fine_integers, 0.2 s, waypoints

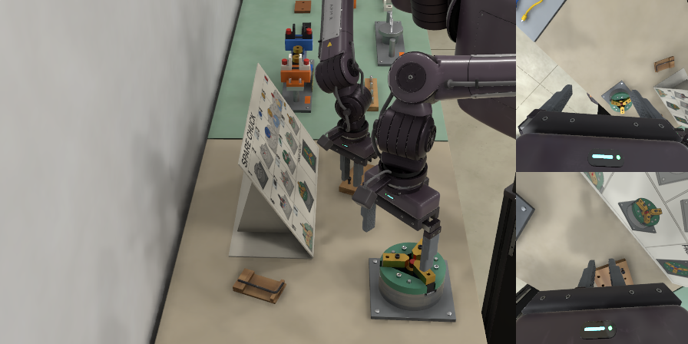R 194 -327 95, 0 0 -100, 10 -99 0, 24. L 505 80 367, 0 0 -100, 0 -100 0, 110. Base. Camera 1168 626 1161, -47 -64 -61, -78 63 -5
19385,-32733,9482,-31362,-1636,36,2448,50539,7998,36749,-31398,2,39,11000,0,0,0

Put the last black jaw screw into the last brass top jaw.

15272,-38014,7614,-30268,-8343,-55,2447,50579,8073,36753,-31405,2,15,11000,5,13,1
